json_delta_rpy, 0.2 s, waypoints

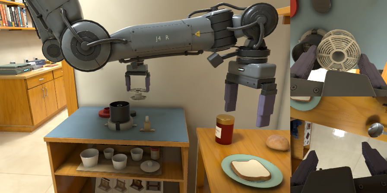R 538 -384 1108, 0 0 -100, 0 -100 0, 94. L 460 236 1031, 1 0 -100, 82 -57 0, 89. Base. Camera 155 -770 1298, 31 91 -28, 94 -33 -2

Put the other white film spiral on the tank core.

{"right": {"position": {"x": -0.2, "y": 0.1, "z": -0.1}, "rotation": {"roll": -0.1, "pitch": 0.0, "yaw": 0.0}}, "left": {"position": {"x": -48.9, "y": -1.7, "z": 3.4}, "rotation": {"roll": -0.2, "pitch": 0.2, "yaw": 5.8}, "grip": 0.83}}
